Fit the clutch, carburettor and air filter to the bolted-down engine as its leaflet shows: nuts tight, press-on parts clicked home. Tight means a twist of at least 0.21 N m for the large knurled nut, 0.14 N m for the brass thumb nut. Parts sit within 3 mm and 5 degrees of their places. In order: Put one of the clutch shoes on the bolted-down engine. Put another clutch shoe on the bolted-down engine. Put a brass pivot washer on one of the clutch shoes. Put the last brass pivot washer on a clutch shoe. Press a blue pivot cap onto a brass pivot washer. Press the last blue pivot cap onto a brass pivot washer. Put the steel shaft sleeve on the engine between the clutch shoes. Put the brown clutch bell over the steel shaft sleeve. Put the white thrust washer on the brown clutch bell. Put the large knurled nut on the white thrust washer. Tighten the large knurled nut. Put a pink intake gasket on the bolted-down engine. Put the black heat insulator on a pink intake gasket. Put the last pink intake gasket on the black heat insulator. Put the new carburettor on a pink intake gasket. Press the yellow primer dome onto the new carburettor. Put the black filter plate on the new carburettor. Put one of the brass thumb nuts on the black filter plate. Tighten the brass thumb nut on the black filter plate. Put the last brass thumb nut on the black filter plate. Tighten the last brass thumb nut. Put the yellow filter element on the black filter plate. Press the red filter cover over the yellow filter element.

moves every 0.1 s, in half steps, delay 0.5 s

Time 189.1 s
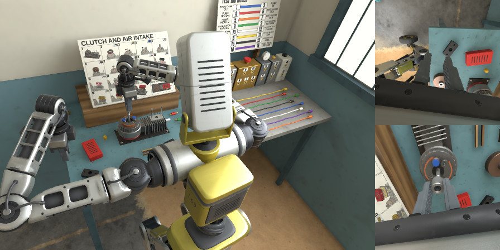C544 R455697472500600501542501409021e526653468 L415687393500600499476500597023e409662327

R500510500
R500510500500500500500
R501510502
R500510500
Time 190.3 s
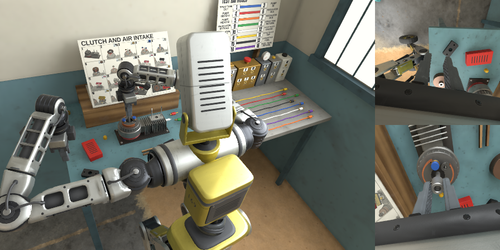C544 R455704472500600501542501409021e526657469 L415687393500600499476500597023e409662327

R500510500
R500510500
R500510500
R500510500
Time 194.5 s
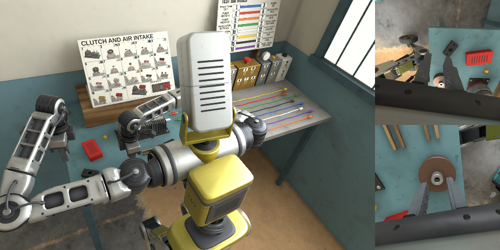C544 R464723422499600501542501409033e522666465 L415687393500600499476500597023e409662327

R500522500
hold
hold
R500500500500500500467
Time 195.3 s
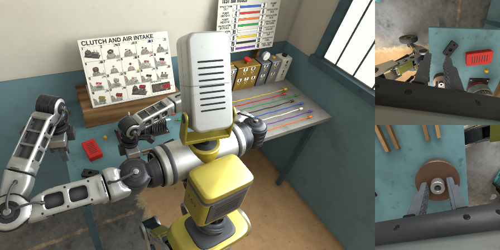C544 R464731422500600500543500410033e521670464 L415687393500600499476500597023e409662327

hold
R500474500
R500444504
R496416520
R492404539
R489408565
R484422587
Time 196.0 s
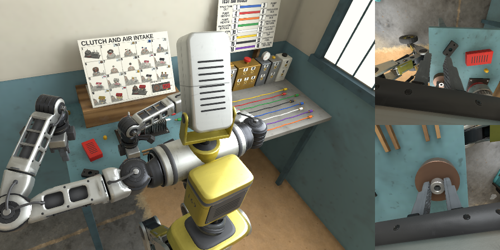C544 R464731422500600500543500410023e522670465 L415687393500600499476500597023e409662327

R483430599
R482432602
R482434602
R481436600
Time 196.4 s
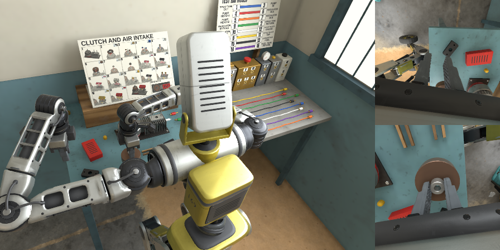C544 R463715426500600500543500410023e523662466 L415687393500600499476500597023e409662327

R482446597
R485466589
R489506561
R494538529
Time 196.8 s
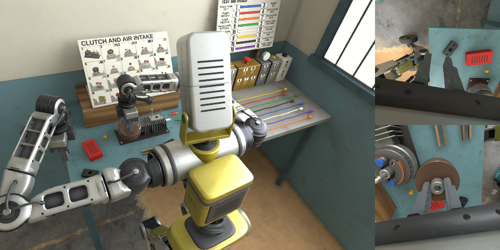C544 R460701444500600500543500410023e527654469 L415687393500600499476500597023e409662327

R497534508
hold
hold
hold
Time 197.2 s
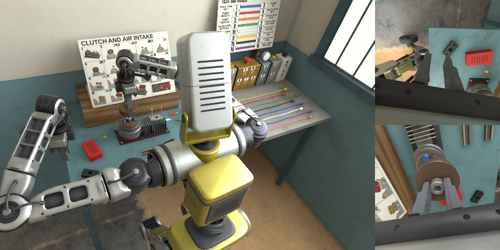C544 R455688468500600499543499410023e526648467 L415687393500600499476500597023e409662327

R500500500
R500504500
R499508498499502498500
R499510498
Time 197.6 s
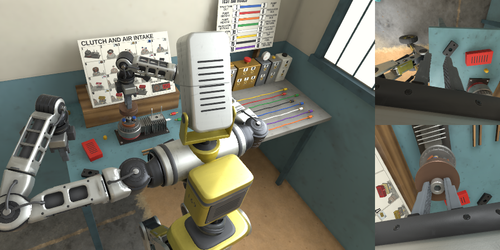C544 R455693472500600500543500410023e525651467 L415687393500600499476501597023e409662327

R501510497500500500500
R502510499
R500508500
R500508500
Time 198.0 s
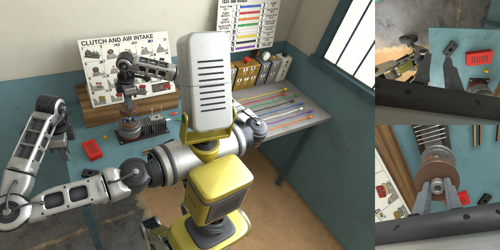C544 R455694472500600500542500409023e525651467 L415687393500600499476500597023e409662327

R500510500
R500510500
R500508500
R500508500
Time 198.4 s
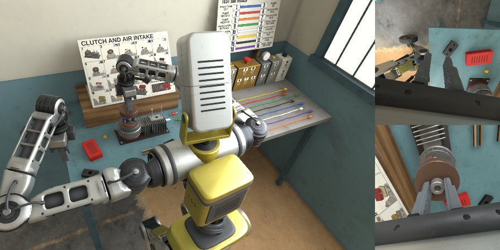C544 R455696472501600500542500409023e525652467 L415687393500600499476500597023e409662327

R500510500
R500510500
R500510500
R500510500
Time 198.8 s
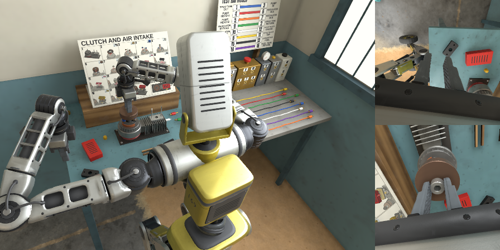C544 R455699472501600500542500409023e526654468 L415687393500600499476501597023e409662327

R502508499
R502508499
R500510500
R500510500
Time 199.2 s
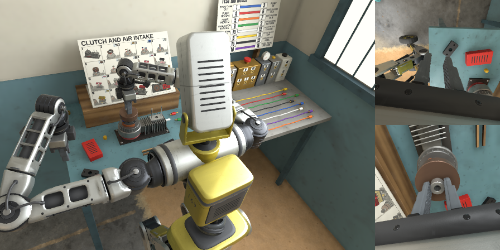C544 R455701472501600500542499409023e526655468 L415687393500600499476500597023e409662327

R500508500
R500508500
R500510500
R500510500
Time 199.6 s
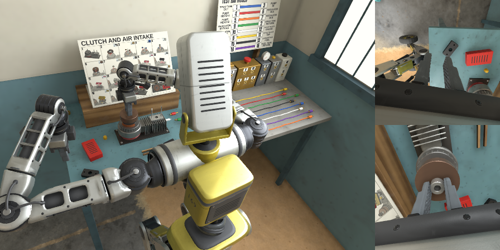C544 R455703472501600500542500409023e526656469 L415687393500600499476500597023e409662327

R500510500
R500510500
R500508500
R502508499
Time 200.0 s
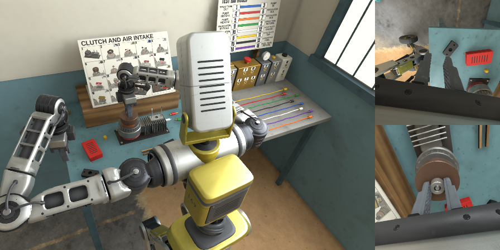C544 R455706472501600500542499409023e526657469 L415687393500600499476500597023e409662327

R502510499
hold
hold
R500502500500500500514
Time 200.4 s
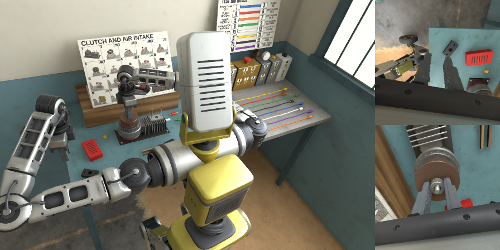C544 R455708472501600500542500409023e526658469 L415687393500600499476500597023e409662327

R500502500500500500508
R500496500
R500474500
R500448500
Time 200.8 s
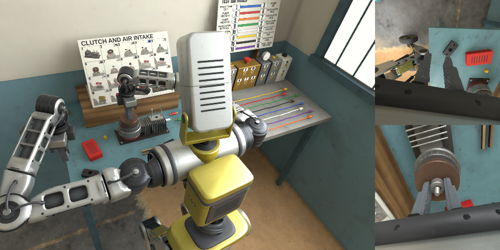C544 R455709472501600500542500409023e526659469 L415687393500600500476500597023e409662327

R507422501500502500500
R521410503500506500503
R560442509500518500500
R595486514500530500500
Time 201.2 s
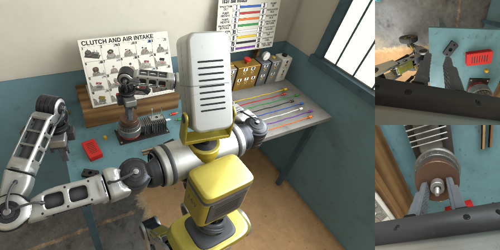C544 R455709472501600500542500409031e526659469 L415687393500600499476500597023e410662327

R613516519499536498500
R615528518499538498500
R614534516497538499500
R615536518497536499500
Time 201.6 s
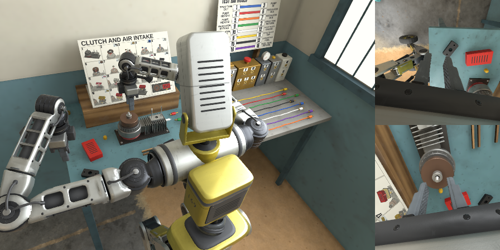C544 R458692472500600500539500408034e528651469 L415687393500600500476500597023e409662327

R615536518499536498500
R616534516499536498500
R616534516499536498500
R614534516499536498500
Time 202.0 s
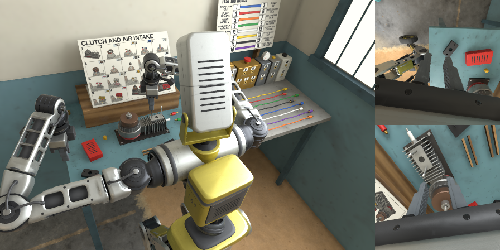C544 R482695476500600500513500401034e550653482 L415687393500600500476500597023e410662327

R614534516499538498500
R614534516499538498500
R615534518499536498500
R614534516500536500500
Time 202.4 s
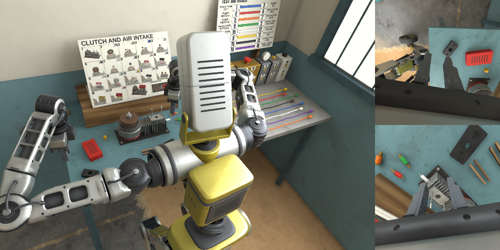C544 R507702480500600500486500401034e575658487 L415687393500600500476500597023e410662327

R614532516500536500500
R612530517499534498500
R612530517499534498500
R612532517501536497500
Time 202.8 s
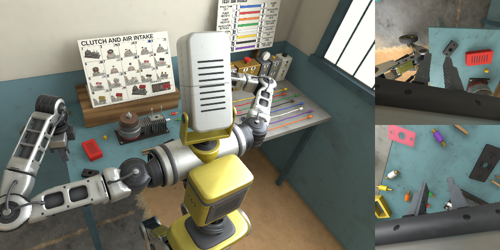C544 R532710484500600500458500409034e601662482 L415687393500600500476500597023e409662327

R612532517502536499500
R612532517500536500500
R610532516500534500500
R600532514500532500500e532496441
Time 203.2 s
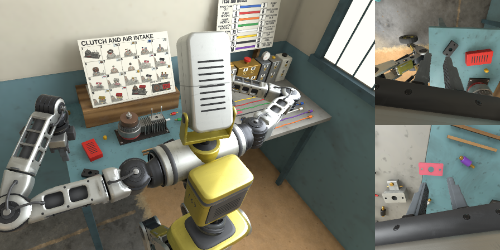C544 R557717488500600499436499423034e624665468 L415687393500600500476500597023e410662327

R574536511500524500500e520500462
R545536507502514499500e509502482
R522522505501506497500
R507508501
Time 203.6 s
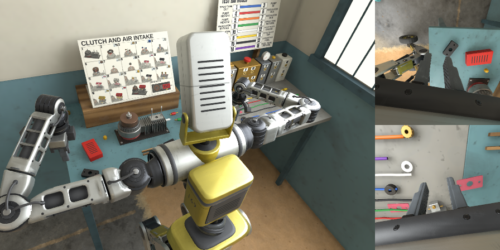C544 R582724492500600500417500444034e639664450 L415687393500600500476500597023e409662327

hold
hold
R499512503
R497526504
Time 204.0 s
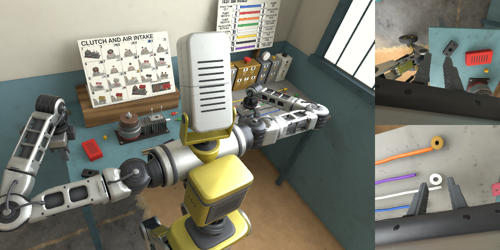C544 R597731494500600500409500458034e643663441 L415687393500600500476500597023e409662327

R499532503
R499530503501500502500
R499516503
R500506500
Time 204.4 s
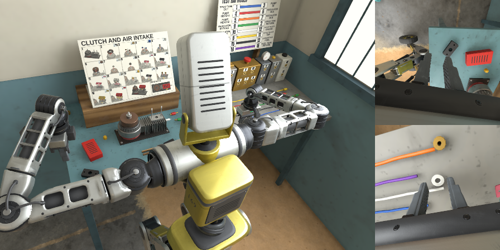C544 R597732494501600500409500458034e643663441 L415687393500600499476500597023e409662327

hold
R500500500500500500466
hold
hold
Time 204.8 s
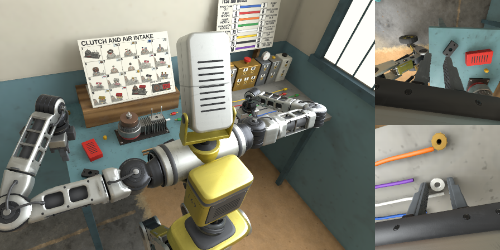C544 R597738495500600500409500458034e643663443 L415687393500600499476500597023e409662327

hold
hold
hold
R488480494
R472460487
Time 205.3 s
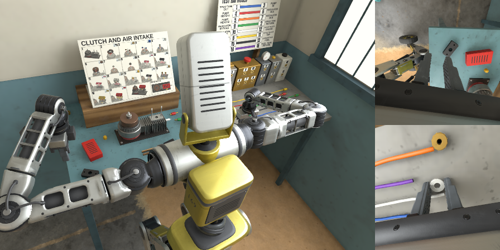C544 R597738495500600500409500458025e643663443 L415687393500600499476500597023e409662327

R441456475
R415462465
R401466459
R394470455
R393472456
R394472455
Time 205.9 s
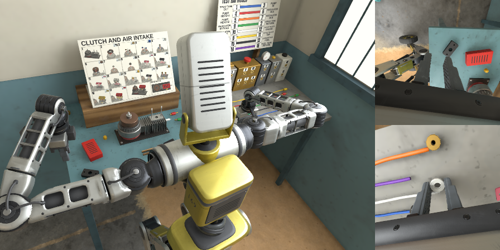C544 R594734494500600500409500458025e643663442 L415687393500600499476500597023e409662327

R394472453e429500583
R393472456e413494583
R393470460
R392470463
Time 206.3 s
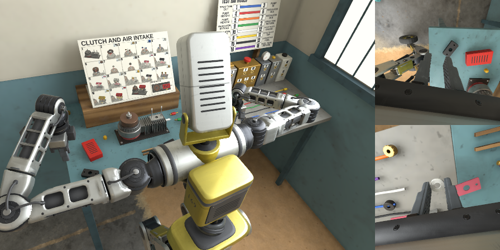C544 R573726485500600501409500458025e637665453 L415687393500600499476500597023e409662327

R390470473
R386472484
R385472495e377482534
R384472502e384478522
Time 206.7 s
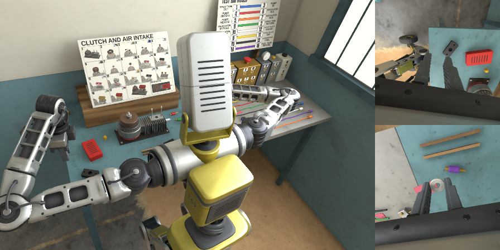C544 R552721476500600501409500458025e621665470 L415687393500600499476500597023e409662327

R385470506
R384470509
R384470509 L500500500
R384472509
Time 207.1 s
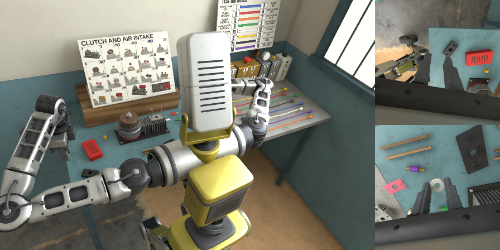C544 R528714469500600500409500458025e595664484 L415687393500600499476501597023e409662327

R384472509
R384472509
R387474510
R394478511
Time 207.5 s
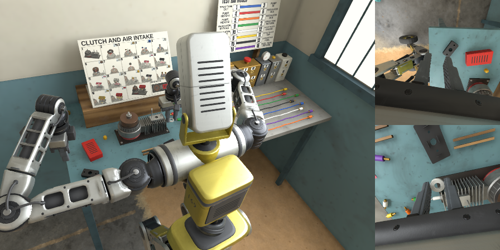C544 R500707469501600500409500458025e569659487 L415687393500600499476501597023e409662327

R418496508
R445512506
R474512506
hold
